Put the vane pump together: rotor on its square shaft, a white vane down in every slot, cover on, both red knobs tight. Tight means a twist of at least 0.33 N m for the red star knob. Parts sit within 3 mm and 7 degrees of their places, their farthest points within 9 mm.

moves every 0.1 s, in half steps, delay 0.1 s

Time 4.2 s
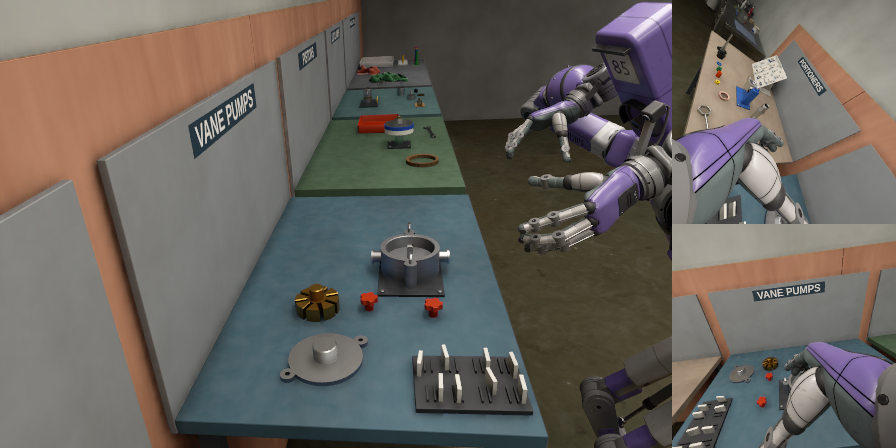C525 R608590516467576443410494544096t515488623i521606624m504606625r487607622e642585601 L567577416413522545538471588096t515512623i521394624m504394625r487393622e659598368

hold
B500502501
B502506503
B504512505
B505518508
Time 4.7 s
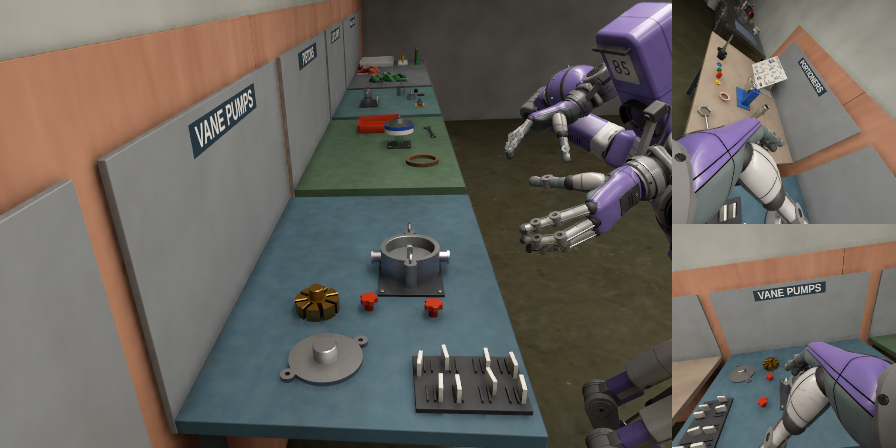C525 R606590514468576443410494543096t515488623i521606624m504606625r487607622e640585599 L567577414413522544538471588096t515512623i521394624m504394625r487393622e659598366

B506523510
B508529513
B509532514
B510535515
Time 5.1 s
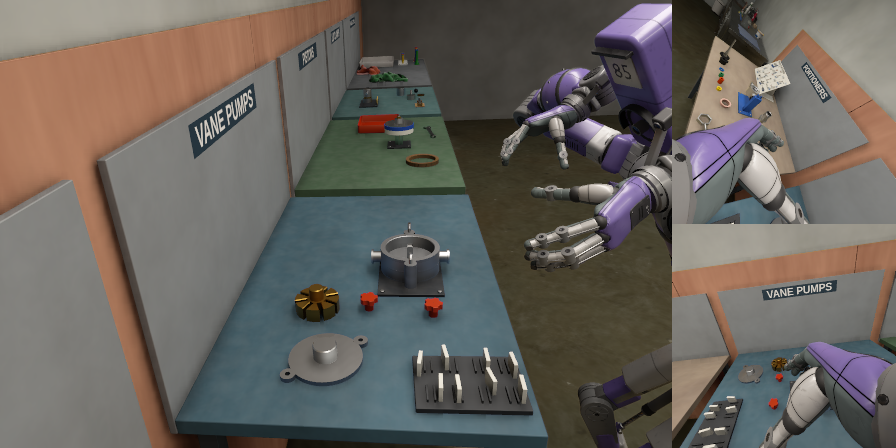C525 R599590501470576442409494540096t515488623i521606624m504606625r487607622e631585587 L563577399412522541535471589096t515512623i521394624m504394625r487393622e657598355

B510537516
B511538517
B510537517
B510536516
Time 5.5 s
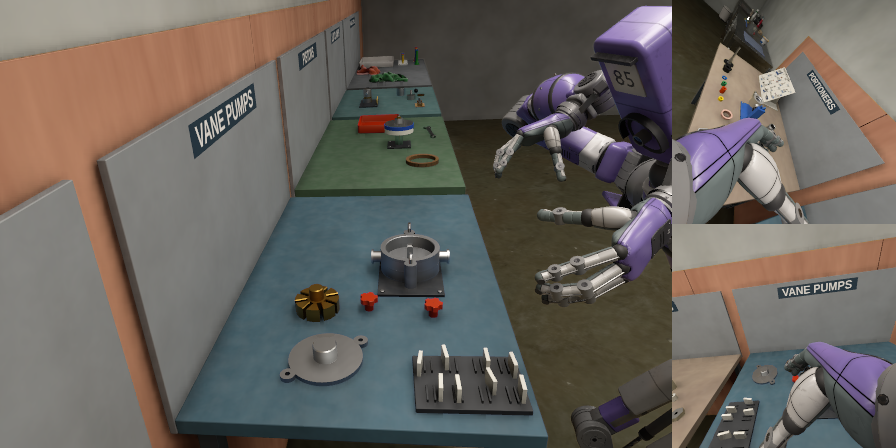C525 R591590482472576441407494536096t515488623i521606624m504606625r487607622e618585571 L559577379410522537531471591096t515512623i521394624m504394625r487393622e656598340

B509534515
B509531514
B507526512
B506522510
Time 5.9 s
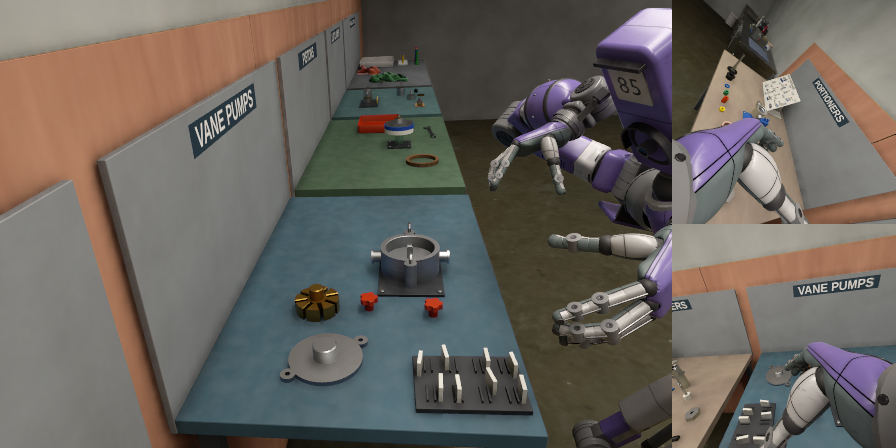C525 R584590467475576440405494532096t515488623i521606624m504606625r487607622e608585556 L557577363408522534527471592096t515512623i521394624m504394625r487393622e655598327

B505516507
B503510504
hold
hold
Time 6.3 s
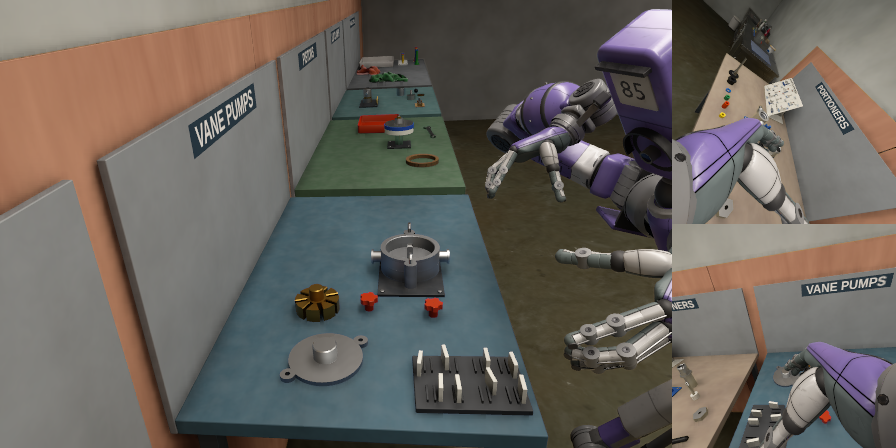C525 R582590461476576440405494531096t515488623i521606624m504606625r487607622e604585550 L556577356408522532526471592096t515512623i521394624m504394625r487393622e654598322

hold
hold
hold
hold
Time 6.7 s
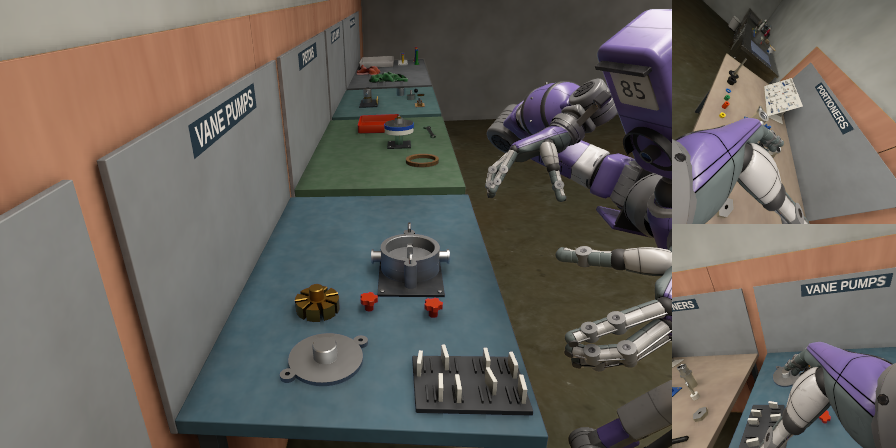C525 R582590461476576439405494531096t515488623i521606624m504606625r487607622e604585551 L556577357408522532526471592096t515512623i521394624m504394625r487393622e654598322

hold
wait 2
Ri501500500r500489501
Ri502500500m501500500r500458494
Ri502500500m502500500r502437467
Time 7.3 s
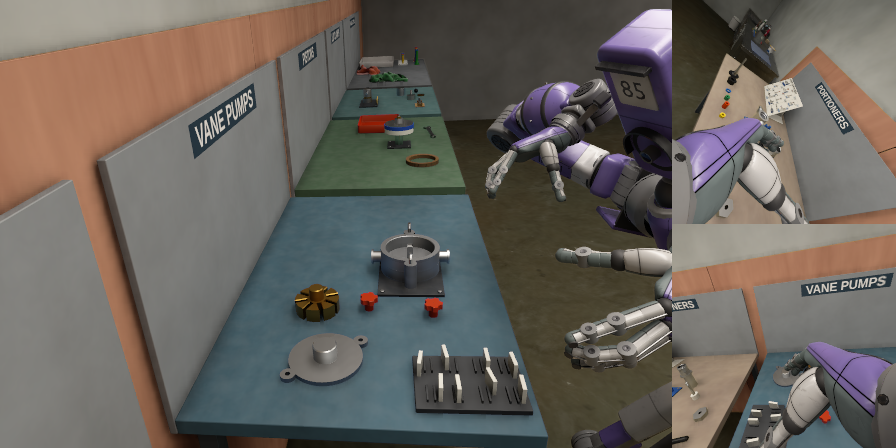C525 R582590461476576439405494531096t515488623i522605624m504606625r487590622e604585551 L556577357408522532526471592096t515512623i521394624m504394625r487393622e654598322

Rm502500500r503449447
Rr502478457
Rr501496479
Rr500499493
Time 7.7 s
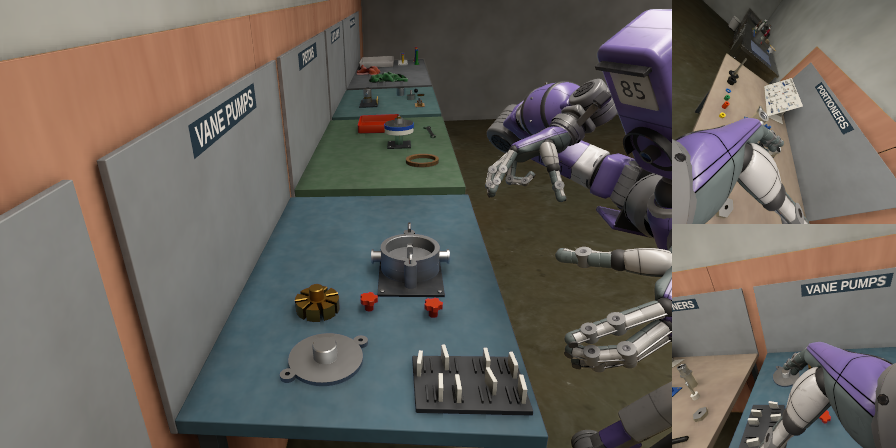C525 R582590461476576439405494531096t515488623i523606624m506606625r490540571e604585551 L556577357408522532526471592096t515512623i521394624m504394625r487393622e654598322

Ri501498501r500500495
R494502501t500506501i500491501m500494500
R483506503t500511501i500486501m500488500
R462518512500502500500t500511501i500488500m500488500
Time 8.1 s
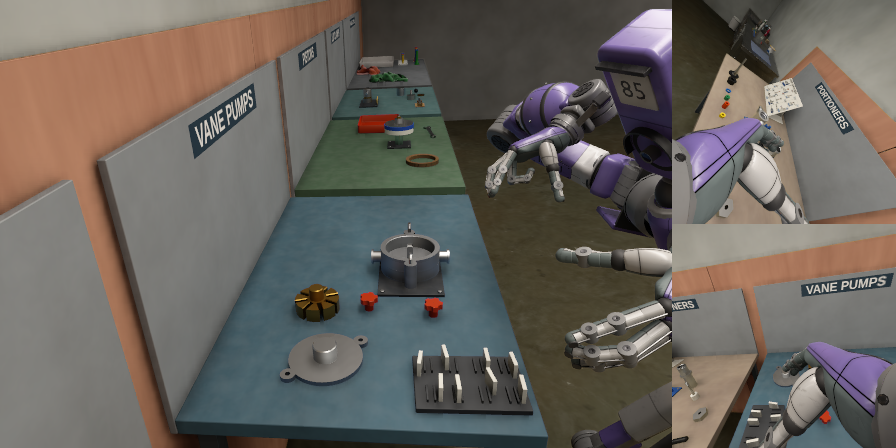C525 R581591462476576440405494531089t515494624i523596626m506600625r490540566e604587551 L556577357408522532526471592096t515512623i521394624m504394625r487393622e654598322

R441532525t500512500i500490500m500488500
R425544534500504498500t500513500i500489500m500488500
R414550541498506498500t500512500i500490500m500488500
R410550540t500506500i500496500m500495500
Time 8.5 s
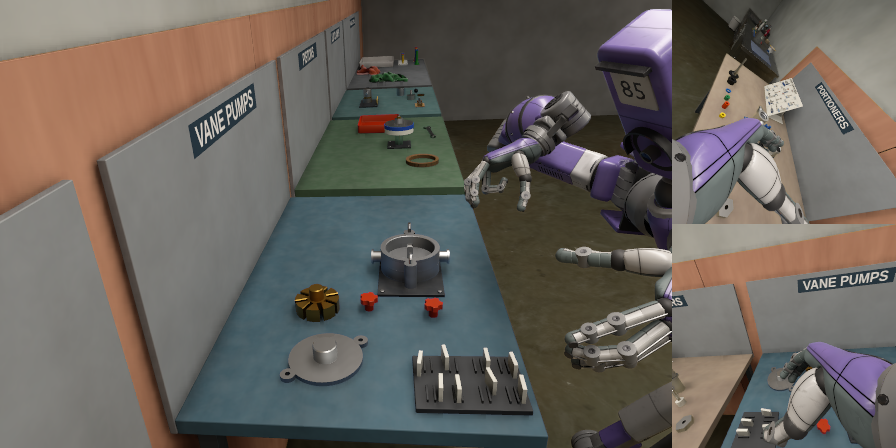C525 R566599468475576440406495533059t515509624i523582626m506585625r490540566e607598556 L556577357408522532526471592096t515512623i521394624m504394625r487393622e654598322

R410550540500504500500t500504500i500498500m500495500
R410550540500506500500t500503500i500498500m500498500
R406552539500506500500t501515499i500491499m500492499r500501498e511534508
R406552539500506500500t500502500i500499500m500499500r500501500
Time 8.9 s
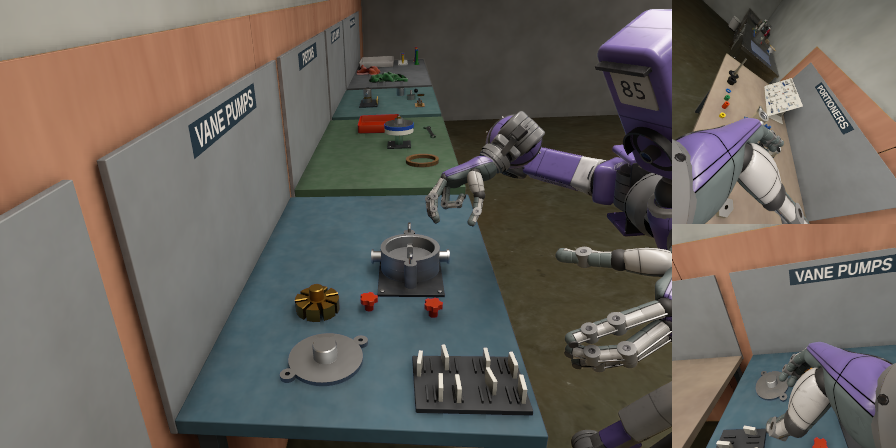C525 R547609476474576441407496536048t515516624i523578625m506579625r490540566e610607559 L556577357408522532526471592096t515512623i521394624m504394625r487393622e654598322

R408548540498506500500t500498500r500500501
R406550539498506498500
R409550538
R407550537500504500500
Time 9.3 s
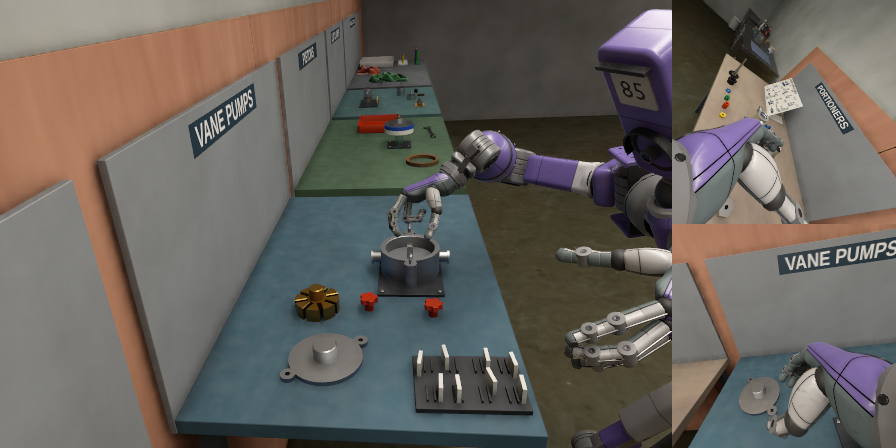C525 R529620484474576441408498538050t515514624i523579626m506580625r490540566e609613558 L556577357408522532526471592096t515512623i521394624m504394625r487393622e654598322

R407550537500506500500
R407550537500506500500
R406548539498506500500
R409548538498506500500
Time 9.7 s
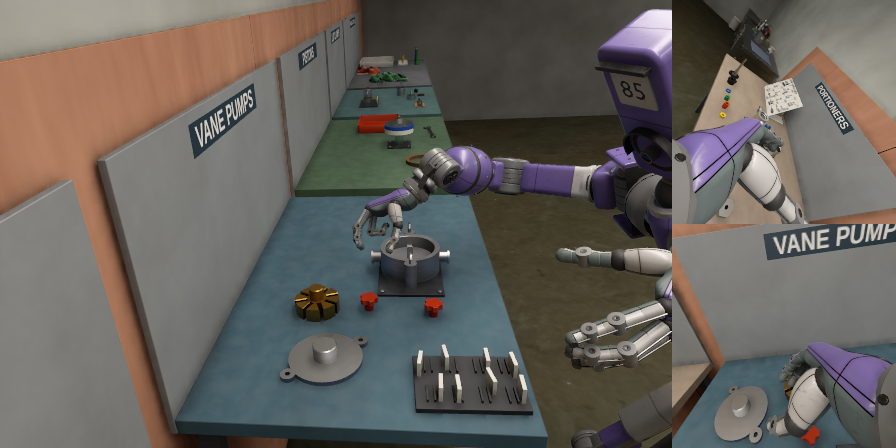C525 R510630493473577442409499541050t515514624i523579626m506580625r490540566e604618553 L556577357408522532526471592096t515512623i521394624m504394625r487393622e654598322

R407550537500506500500
R407552537500506500500
R411550536500506500500
R418550533
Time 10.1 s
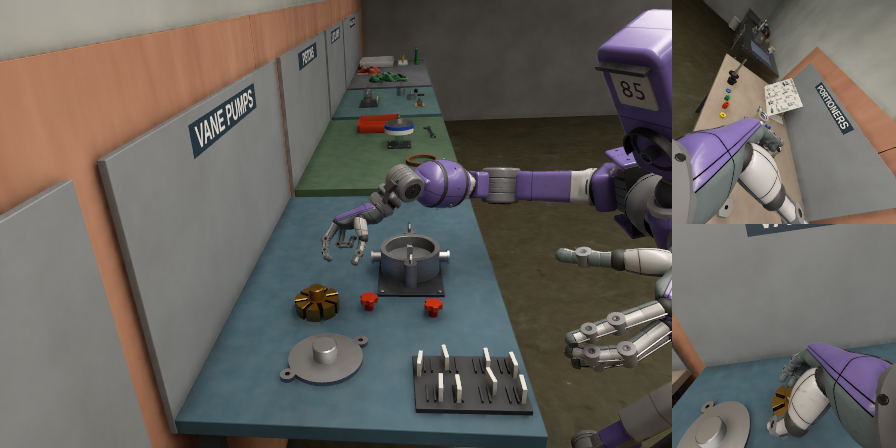C525 R491641501472577443410500544050t515514624i523579626m506580625r490540566e596620544 L556577357408522532525471592096t515512623i521394624m504394625r487393622e654598322

R429548527500504500500
R448538518
R472522508
R488508502500502502500
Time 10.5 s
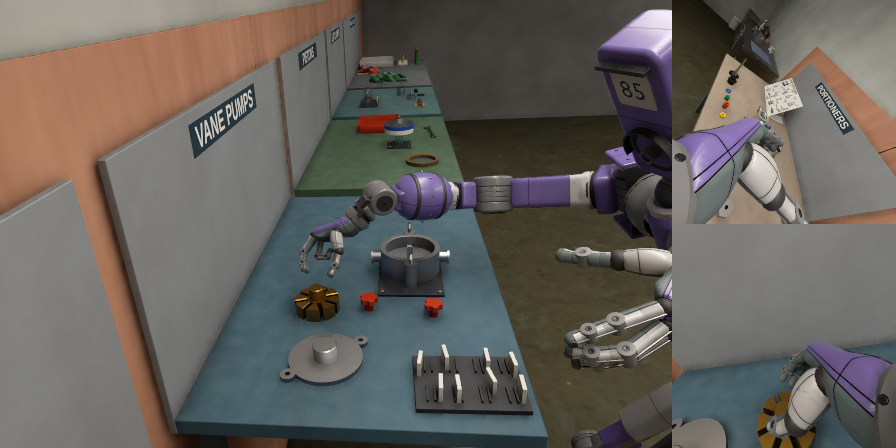C525 R480649505471577443411500546050t515514624i523579626m506580625r490540566e590621535 L556577357408522532525471592096t515512623i521394624m504394625r487393622e654598322

hold
R498500500
hold
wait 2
R500506498
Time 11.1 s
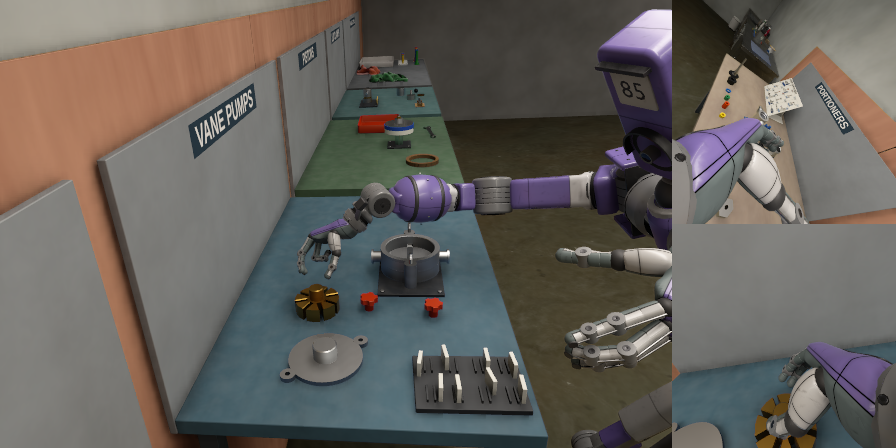C525 R480650505470577443411500546050t515514624i523579626m506580625r490540566e590622535 L556577357408522532526471592096t515512623i521394624m504394625r487393622e654598322

R498516500
R498530500498500500500
R498540500
R498544500
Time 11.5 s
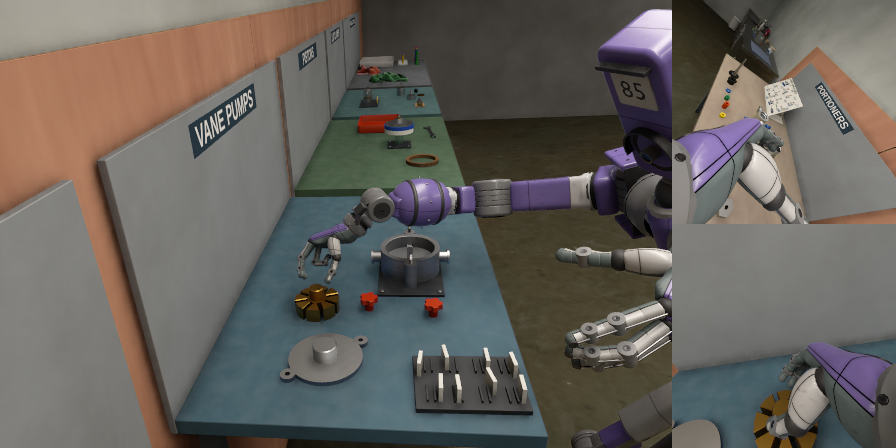C525 R479655505470576443411500546050t515514624i523579626m506580625r490540566e590624534 L556577357408522532526471592096t515512623i521394624m504394625r487393622e654598322

R500542500t500503500i500497500m500497500
R500534498t500505500i500495500m500495500
R500524500t500505500i500495500m500495500
R500514500t500504500i500496500m500496500
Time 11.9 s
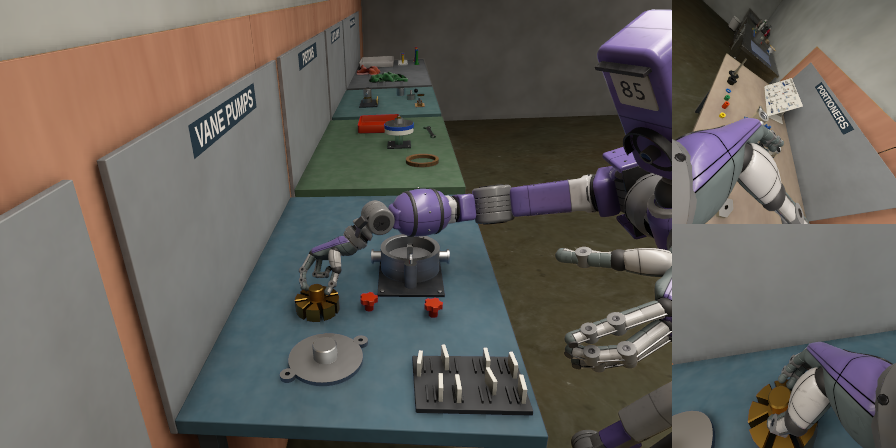C525 R479662505470576443411500546042t515518624i523575626m506575625r490540566e590627533 L556577357408522532526471592096t515512623i521394624m504394625r487393622e654598322

Rt500504499m500498499r500500499
Rt501514497i500492498m500493498r500500497
Rt500503500i500497500m500496500r500500499
Rt500497501i500496500m500497501r500500501
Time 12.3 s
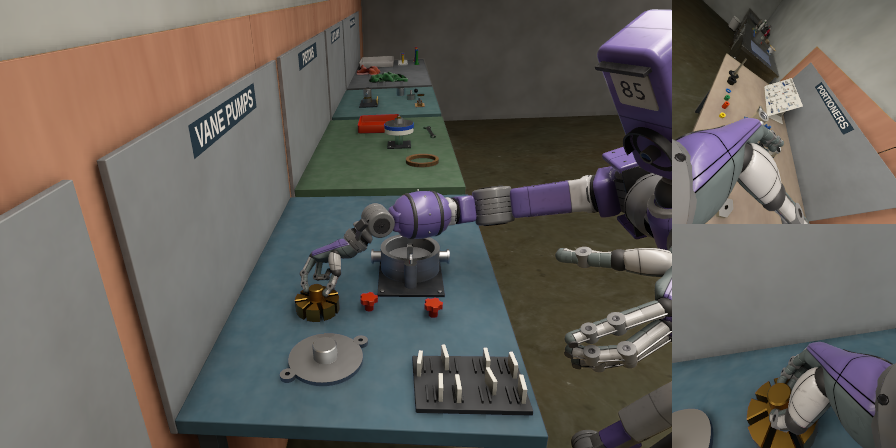C525 R479663505470576443411500546031t515524623i524570625m506570624r490540564e590627532 L556577357408522532526471592096t515512623i521394624m504394625r487393622e654598322

Rt500503500i500498500m500499500r500500501
Rt502521495i499490498m500492497r500500498
Rt503536487i498484495m500485494r500500497
Ri498484494r500500497
Rt504534487i498481494m499483494r500500497
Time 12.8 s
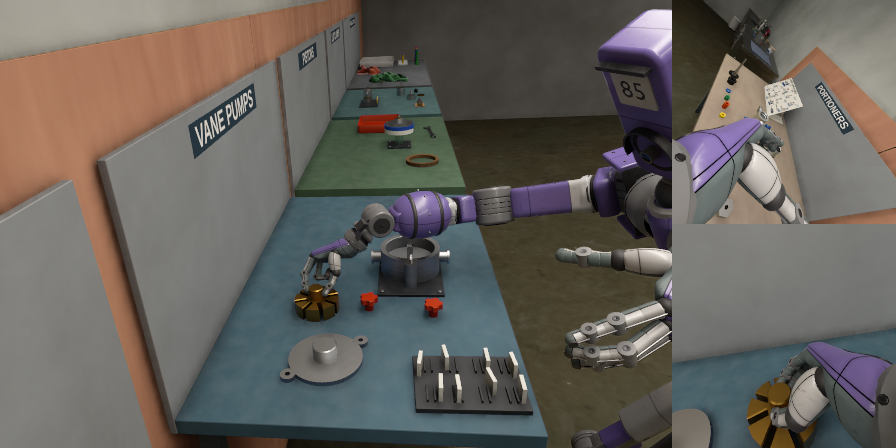C525 R479663505470576443411500546027t515526624i524569625m506568624r490540563e590627532 L556577357408522532526471592096t515512623i521394624m504394625r487393622e654598322

Rr500500497
Rt503528491i498484496m499487496
Rt503528490r500501497
hold
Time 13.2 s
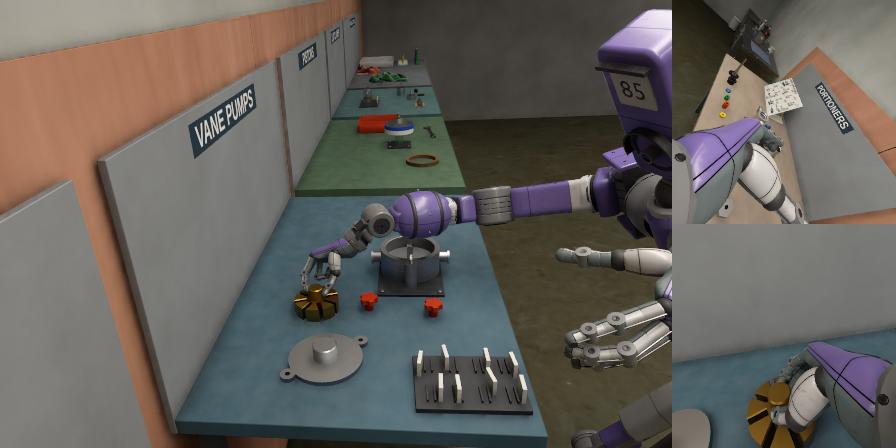C525 R479663505470576443411500546027t515526624i524568625m505567624r490540560e590627532 L556577357408522532526471592096t515512623i521394624m504394625r487393622e654598322

R500498500i498484495r500501497
R504488503
R511472506
R527450519500504502500t503530489i498483495m500486495r500501499
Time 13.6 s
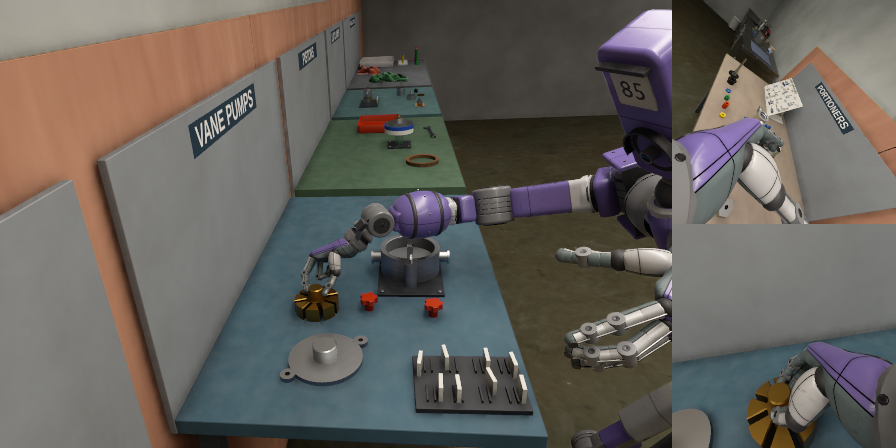C525 R480662505471577443411501546027t514526624i524568625m505568625r490542557e591627534 L556577357408522532526471592096t515512623i521394624m504394625r487393622e654598322

R548432530500506502500t505534486i497481493m500483493
R568430545500510500500t506538484i497479493m500481492r500501499
R579436551500512500500t507539482i497478492m500481491
R586444555498512500500
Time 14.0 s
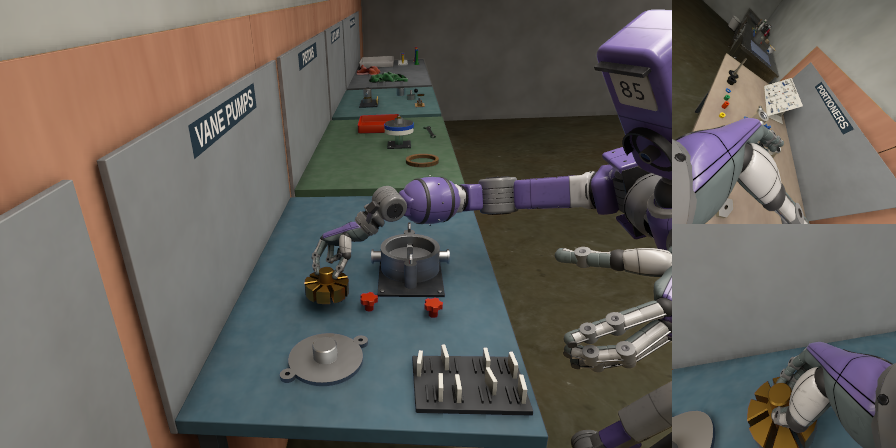C525 R490651512467577445414500551027t513526624i523568625m505567625r490543556e601624549 L556577357408522532526471592096t515512623i521394624m504394625r487393622e654598322

R588450555498512500500
R588450555498512500500
R588450555500512500500
R588452555500512500500
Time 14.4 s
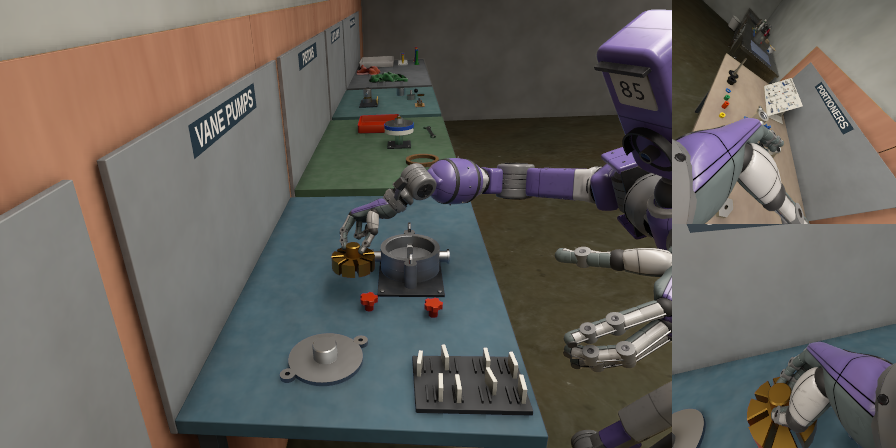C525 R508641523462576448419500559026t514526624i523568625m505567625r490543556e618620562 L556577357408522532526471592096t515512623i521394624m504394625r487393622e654598322

R586452555500512500500
R588452557498512500500
R586456555498512500500
R584472554500512500500
